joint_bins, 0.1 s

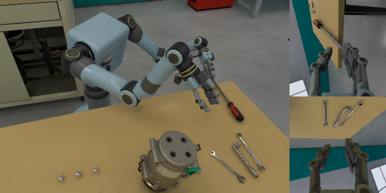R joints 91 1 74 -1 -108 17, 770 -259 229, 67 -3 -75, 25 95 19, 35. L joints 46 27 99 70 -75 56, 673 230 26, 60 -68 -43, -28 32 -90, 26. Torso joints 151. Camera 851 -938 824, -35 67 -65, 88 47 1

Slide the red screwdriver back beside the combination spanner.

128 128 128 128 128 128 85 128 128 128 128 128 128 63 128
